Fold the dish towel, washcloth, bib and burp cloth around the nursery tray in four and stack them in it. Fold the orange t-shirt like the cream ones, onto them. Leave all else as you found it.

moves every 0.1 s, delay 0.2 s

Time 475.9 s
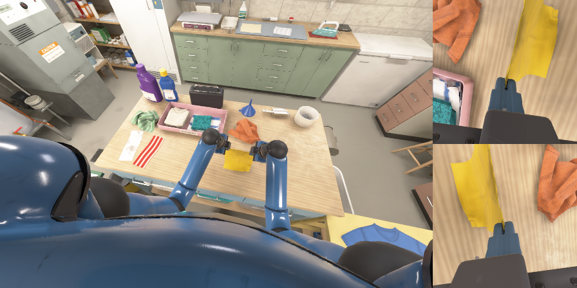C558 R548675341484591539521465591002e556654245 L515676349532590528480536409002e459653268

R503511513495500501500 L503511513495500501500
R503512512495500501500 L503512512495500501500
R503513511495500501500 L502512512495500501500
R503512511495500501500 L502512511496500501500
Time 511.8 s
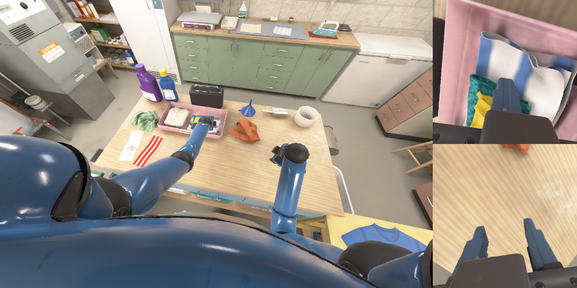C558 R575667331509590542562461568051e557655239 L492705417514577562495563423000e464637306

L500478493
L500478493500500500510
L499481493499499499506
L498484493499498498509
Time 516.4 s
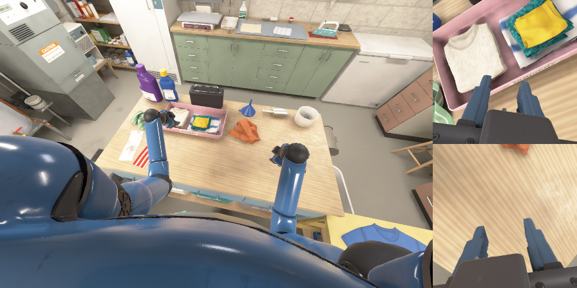C558 R575667331509590542562461568051e557655239 L433675397519579558572529437038e441648287

L478505502496487492497
L478505502495487492497
L477505503495487491500
L477506504495486491500
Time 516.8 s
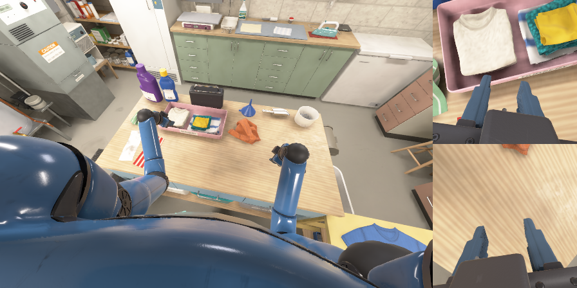C558 R575667331509590542562461568051e557655239 L424677398518580557584517449035e438646290

L478507504495486492500
L478506504496486494500
L477506504497485495500
L476507505499484498500
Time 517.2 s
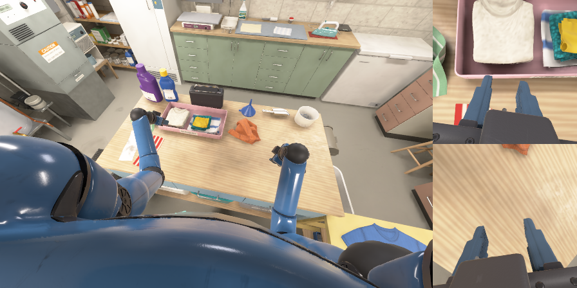C558 R575667331509590542562461568051e557655239 L413681400516582555596501471035e434644294

L477508505499483500500
L477509505499483500500
L477510505499484500500
L478510505499484500500
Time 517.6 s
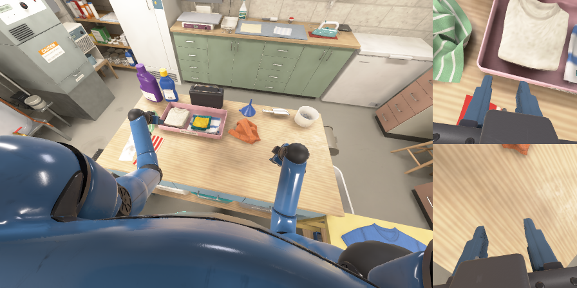C558 R575667331509590542562461568051e557655239 L404684402504583555600500493035e432642296

L479511504499484500500
L479511504500485500500
L480511504500486500497
L481511504499486500500
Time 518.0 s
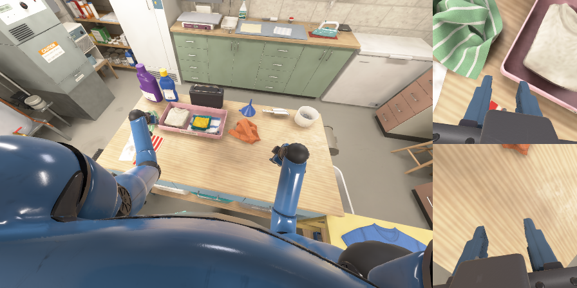C558 R575667331509590542562461568051e557655239 L394689404492584554599499517035e430640298

L482511504499486500500
L484511504499487500500
L485510504499488500500
L486510503499489500500
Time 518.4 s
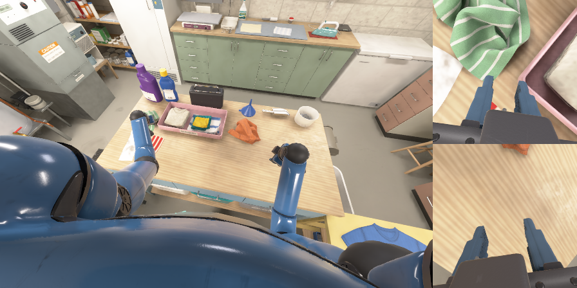C558 R575667331509590542562461568051e557655239 L386694406481585550593499537032e428636303

L486509503500490500500
L488508503500491500500
L490507502499492500500
L494503502
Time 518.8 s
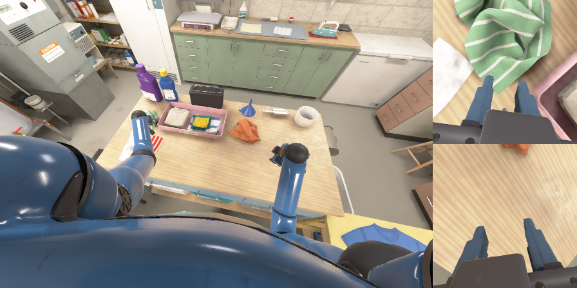C558 R575667331509590542562461568051e557655239 L380699407474585546586499552032e426632309

hold
L500500499
hold
hold
hold
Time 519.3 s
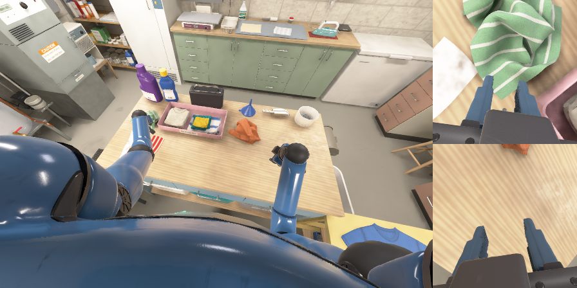C558 R575667331509590542562461568051e557655239 L378700408472585544584499555032e425630311

R500502500 L500502500
R500509500e500508500 L500509500e500509500
R500516500e500517500 L500516500e501518499
R500519500e500521501 L501519500e501522499
R500515500e500517501 L500515501e501518499
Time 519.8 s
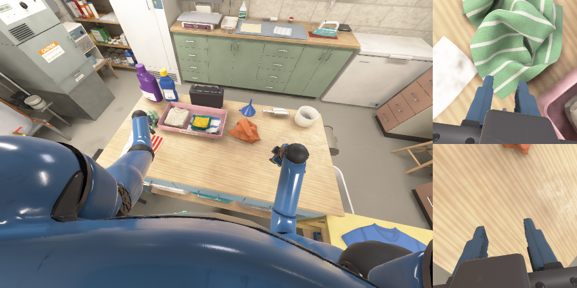C558 R575668331509590542562461568051e557656239 L378700408472585544584499555032e425631311

R500509500e500510500 L500509500e500511499
hold
hold
hold
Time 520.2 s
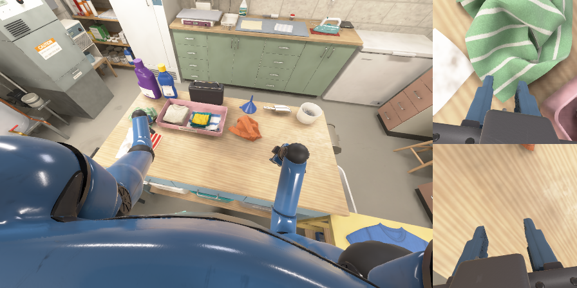C558 R575667331510590542562461568051e557655239 L378700408472585544584499555032e425630310

hold
hold
L499500502501499500500
L499500504501498501500
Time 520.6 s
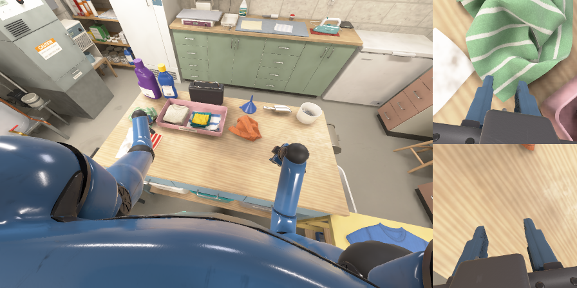C558 R575667331510590542562461568051e557655239 L378700408472585544584499555032e425630311

L499500504501498502500
L499500504502498501500
L498500505502498501500
L498501504502498502500
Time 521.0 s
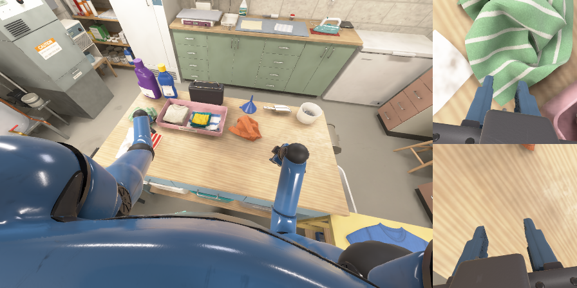C558 R575667331509590542562461568051e557655239 L378700409469584545582500557032e425628312

L499502503502498502500
L499503501502498501500
L499503501
L500506499
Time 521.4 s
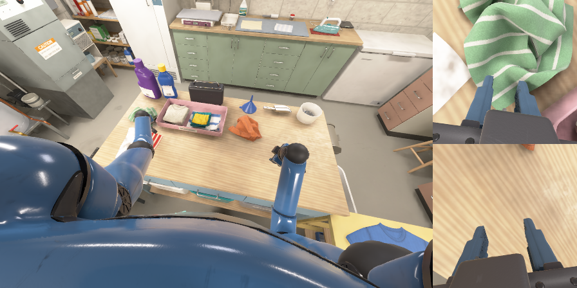C558 R575667331509590542562461568051e557655239 L377701411466582547580500560032e425627313

L500506500
L500506500
L500503500
hold
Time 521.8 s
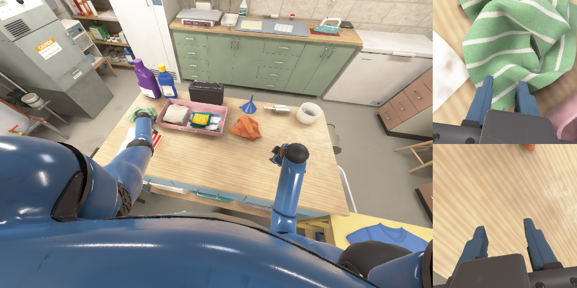C558 R575667331509590542562461568051e557655239 L377704411466581547580499560032e425625315

L500502499
hold
hold
L500502499500500500490
hold
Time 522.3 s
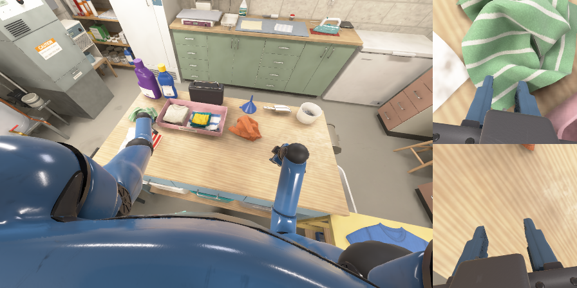C558 R575667331509590542562461568051e557655239 L377704411466581547580500560032e425625315

hold
hold
hold
hold
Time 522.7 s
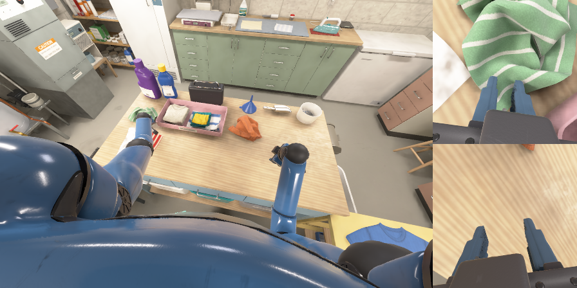C558 R575667331509590542562461568051e557655239 L377704411465581547580500560022e425625315

L500502499499500500490
hold
L500502500500500500500
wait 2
L500502499500500500494
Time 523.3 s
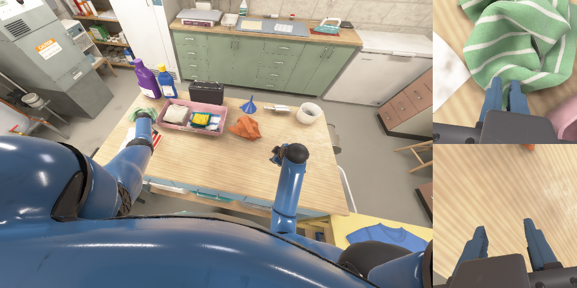C558 R575667331509590542562461568051e557655239 L377704411465581547580500560012e425625315

L500502499500500500494
L500502500499500500495
hold
hold
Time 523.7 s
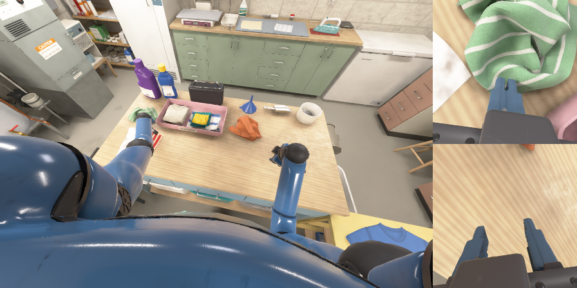C558 R575667331509590542562461568051e557655239 L377704411465581547580500560003e425625316

hold
L500502499500500499500
hold
hold
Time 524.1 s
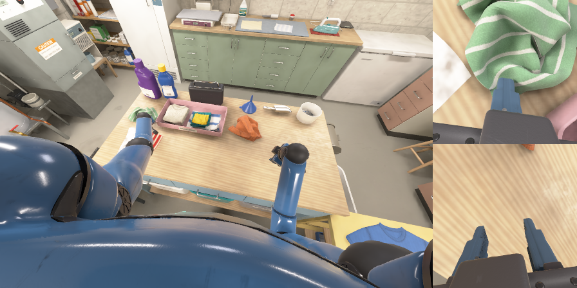C558 R575667331509590542562461568051e557655239 L377704411465581547580500560000e425625316

hold
hold
hold
L500502500500500500534
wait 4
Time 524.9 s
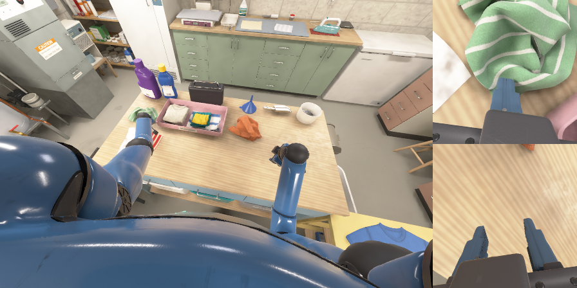C558 R575667331509590542562461568051e557655239 L377704412465581547580500560020e425625316

L500501499
hold
hold
hold
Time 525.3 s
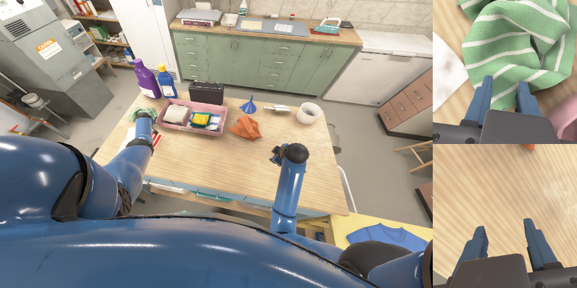C558 R575667331509590542562461568051e557655239 L377704411465581547580500560034e425625315

hold
L500499499499500500516
L500493500
L497488504502502501522
L494488509506505504500
L493494509506505504500
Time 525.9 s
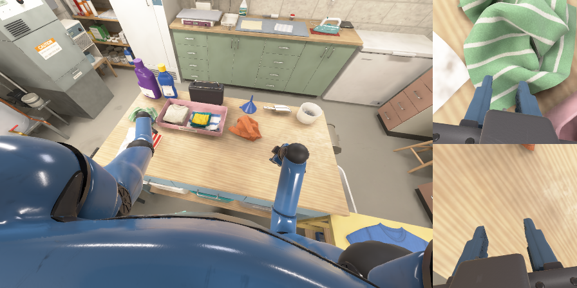C558 R575667331509590542562461568051e557655239 L377701412465581548581500559045e425627314

L497502504
L500506501
L500508501
L500507500
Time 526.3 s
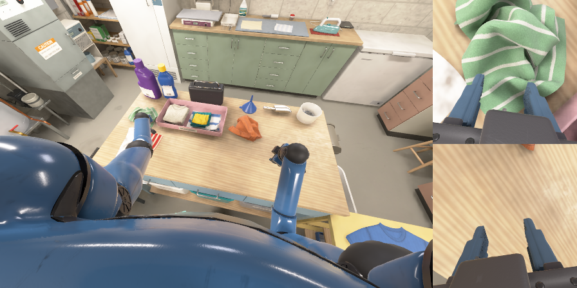C558 R575667331510590542562461568051e557655239 L375701414465577553583500555056e424626314

L500505500
L500504500
hold
L501502499500500500500
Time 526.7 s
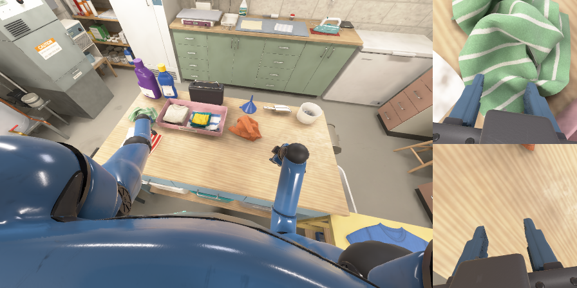C558 R575667331509590542562461568051e557655239 L375703415465577554583500555056e423622317

hold
L500502499
hold
hold
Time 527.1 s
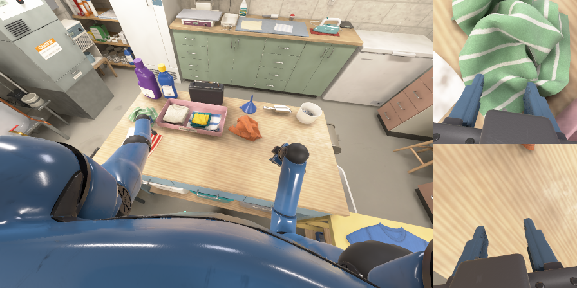C558 R575667331509590542562461568051e557655239 L375703415465576554583500555056e423623317

L500502499500500500490
hold
hold
hold
L501502499499500500497
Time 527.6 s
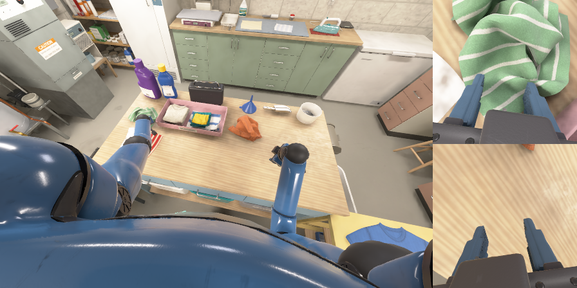C558 R575667331509590542562461568051e557655239 L375703415464576554583500555046e423623317

hold
L500502499500500500490
hold
hold
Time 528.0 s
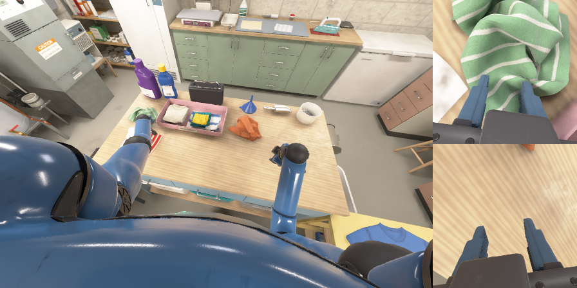C558 R575667331509590542562461568051e557655239 L375703415464576554583500555033e423623317

hold
L500502499499500500490
hold
hold
L500502499500500500497
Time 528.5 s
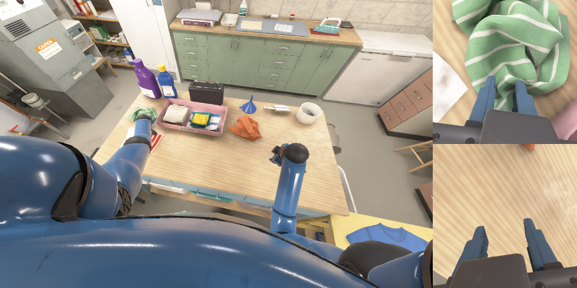C558 R575667331509590542562461568051e557655239 L375703415464576554583500555023e423623317

L500502499500500500490
hold
L500502499499500499497
hold
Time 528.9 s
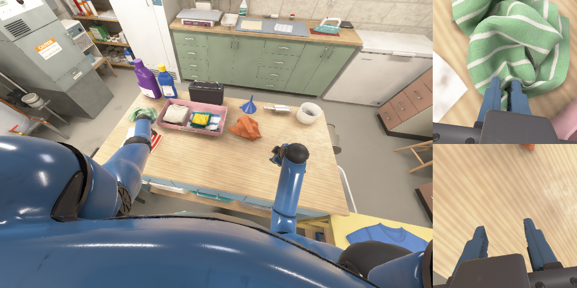C558 R575667331509590542562461568051e557655239 L375703415464576554583500555014e423623317

hold
hold
L500502499500500500494
L500502499500500500494
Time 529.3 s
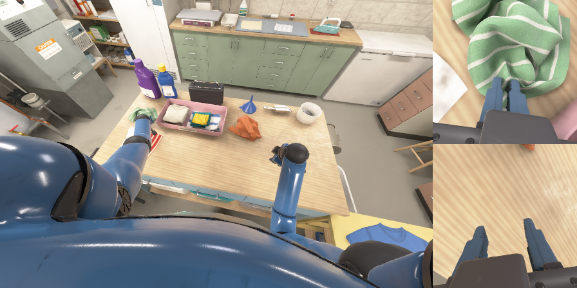C558 R575667331509590542562461568051e557655239 L375703415465576554583500555011e423623317

hold
L500502499499500500500
hold
hold
hold
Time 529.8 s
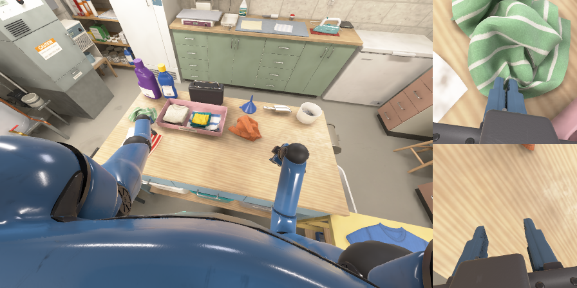C558 R575667331509590542562461568051e557655239 L375703415465576554584500555006e423623317

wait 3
L500495499500500500500
L499489500501501501500
L499484500502501501500
L499481500502501501500
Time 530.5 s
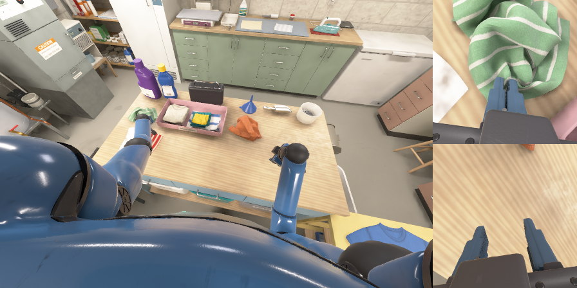C558 R575667331510590542562461568051e557655239 L375700414464575555584500554006e424626314

L499479501502501501500
L498478502502501501500
L498478502502501502500
L498477502502502502500
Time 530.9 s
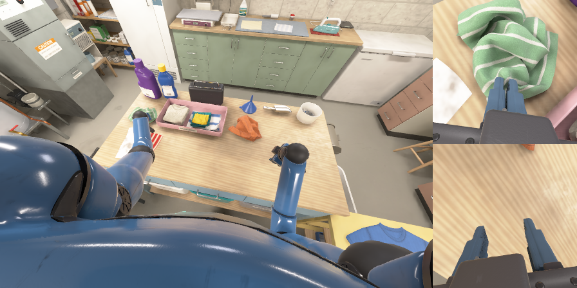C558 R575667331509590542562461568051e557655239 L374691415464573558585500553006e426631309

L498476502502502501490
L497474502503501501500
L497472503504501502500
L496472504504502503500
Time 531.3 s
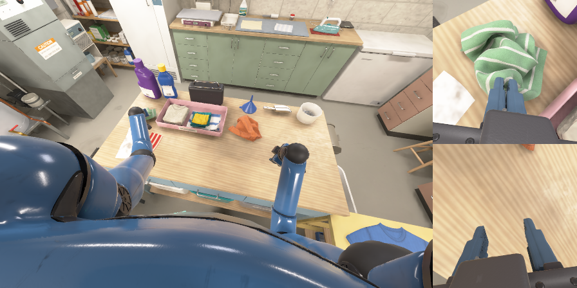C558 R575667331510590542562461568051e557655239 L373680416464570562586499551003e426633307

L496472505504502503500
L495471506504502502500
L494470506505502502500
L494469507505502503500
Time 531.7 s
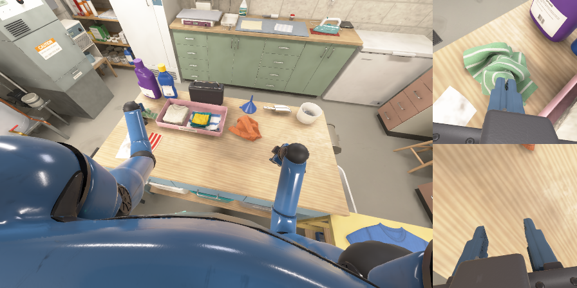C558 R575667331509590542562461568051e557655239 L371669418463565566587500549003e426634306

L494469508505502503500
L494468508505502503500
L495468507505503502500
L495467506505503502500
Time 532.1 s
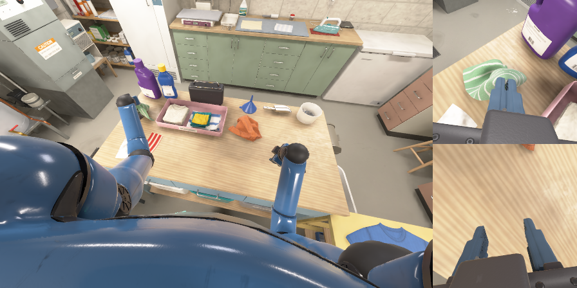C558 R575667331509590542562461568051e557655239 L369655421463558572589500546003e424632307

L496468505505502503500
L498468504506502503500
L499467502506502502500
L500467501505502502500
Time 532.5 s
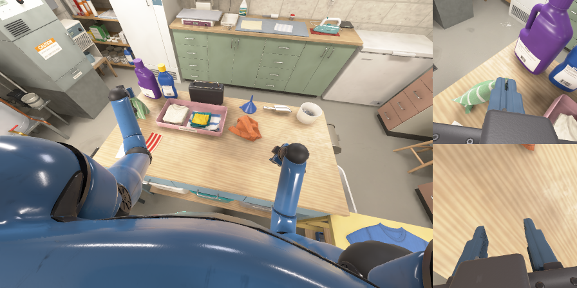C558 R575667331510590542562461568051e557655239 L367641424464551578591500542003e423631308

L500468501505502502500
L500469500505502502500
L500469500505502502500
L500469500505502502500
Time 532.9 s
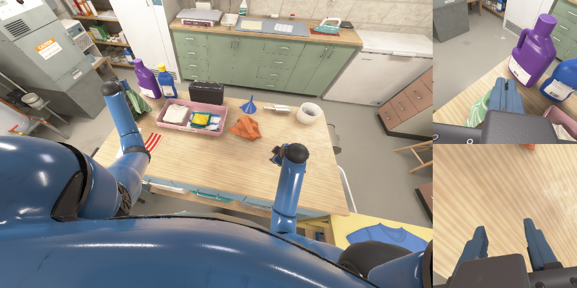C558 R575667331509590542562461568051e557655239 L367626424464544583592500540003e421630309

L500470500505502502500
L501471500505502502500
L501471499505502502500
L500473499504501502500
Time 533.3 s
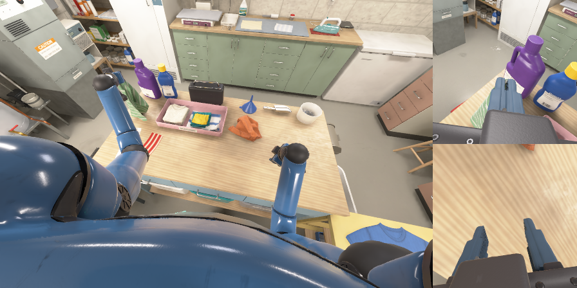C558 R575667331510590542562461568051e557655239 L367611424466535587593500537003e420628310

L500474499504501502500
L501475498504502501500
L501476498504502501500
L501477498504501502500
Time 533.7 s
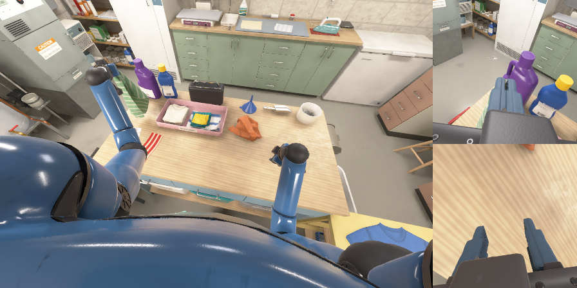C558 R575667331509590542562461568051e557655239 L367601423467530590594500535003e419626311

L501479498504501502500
L501481498503501501500
L501483498503501501500
L500484498
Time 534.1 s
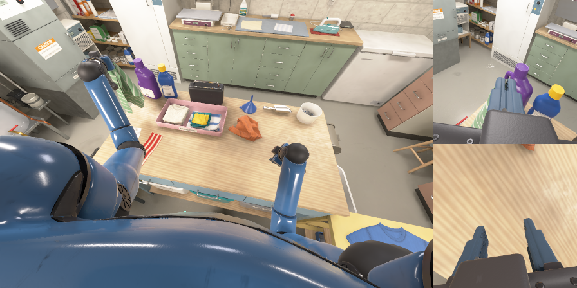C558 R575667331509590542562461568051e557655239 L368591423468524592594500533003e418625312

L500490499501501500500
hold
hold
R500499500
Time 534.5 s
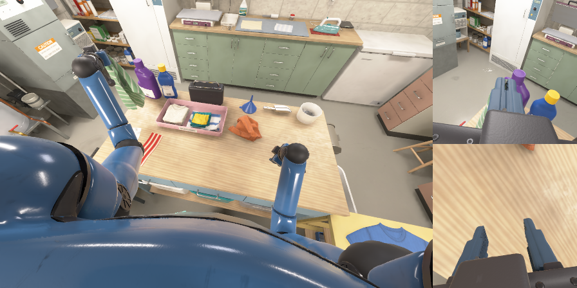C558 R575667331509590542562461568051e557655239 L368588422469522592595500532003e417624313

R500495500e500495500 L500495499e501496499
R500487500e500487500 L500487499e501488499
R501482499e500481499 L500481499e501482499
R501481499e500481499 L500481499e501481499
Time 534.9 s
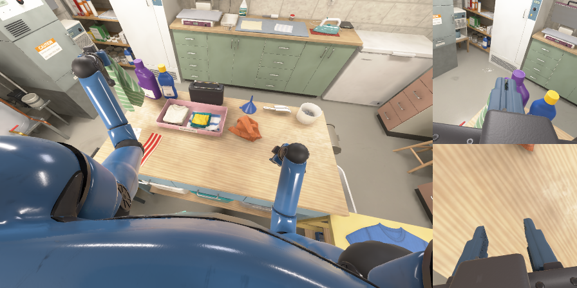C558 R575667331510590542562461568051e557655239 L368588422469522592595500532003e417624313

R500486499e500485499 L500486499e501486499
R500493500 L500494500
R500499500
hold
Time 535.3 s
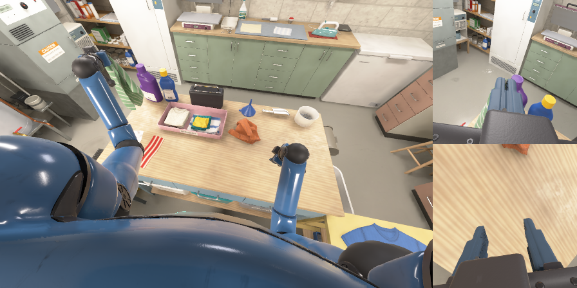C558 R576667331509590542562461568051e557655239 L368588422469522592595500532003e417624313

hold
hold
hold
hold
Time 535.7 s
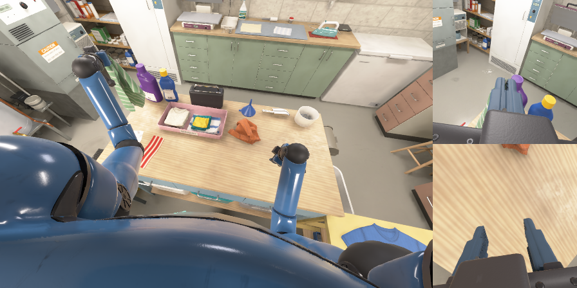C558 R576667331509590542562461568051e557655238 L368588422469522592595500532003e417624312

hold
hold
hold
hold
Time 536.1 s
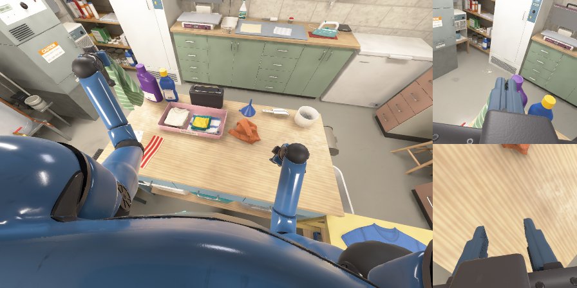C558 R576667331509590542562461568051e557655239 L368588422469522592595500532003e417624313

hold
hold
hold
hold
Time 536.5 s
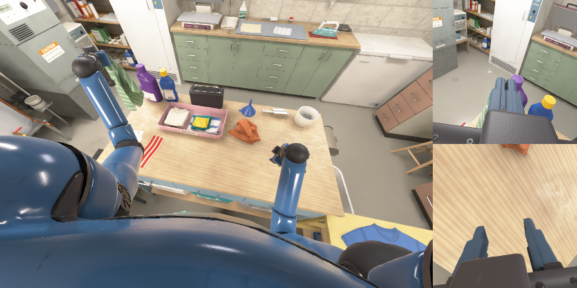C558 R576667331509590542562461568051e557655239 L368588422469522592595500532003e417624313

R498500500501501501500 L506499498
R496500500502501502500 L513499496500501500500
R495500500502501503500 L516499494
R495500500503501503500 L517499494500502500500
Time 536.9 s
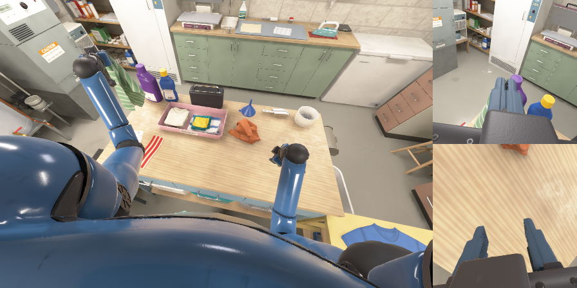C558 R574667331508590544563461567051e557655238 L371588421469522592595500532003e418625312

R494501500503501503500 L519499494
R494501500503501503500 L520499494500502500500
R493500501503501503500 L520499493
R493500501504501504500 L521500493499502500500
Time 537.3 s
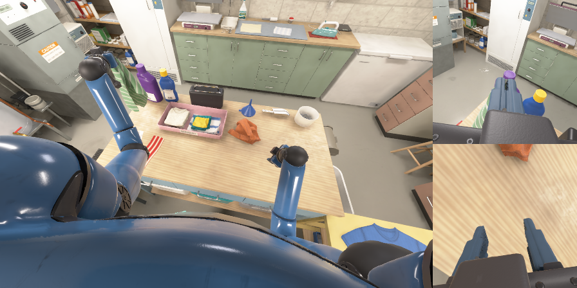C558 R572668332505588547566462564051e556655235 L380588418471522593596500529003e422628311

R493501500504501504500 L522499493499502500500
R493501500503502504500 L524499492499502500500
R492501500504502504500 L525499492500502500500
R492501501504501504500 L525499492500502500500
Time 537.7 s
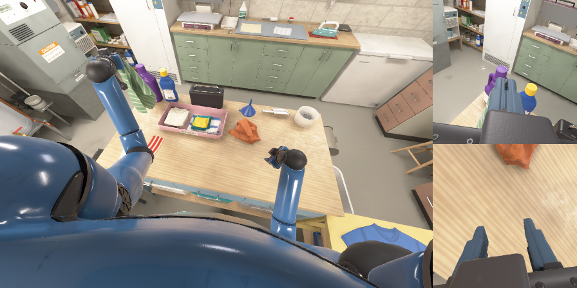C558 R568668332501585552570462560051e556655232 L390587415474523594596500527003e426631309

R492501500504501505500 L526500491500503500500
R492501500504502505500 L526500491499503500500
R491501501504502505500 L527500491499502500500
R491501501505501505500 L528499491500502500500
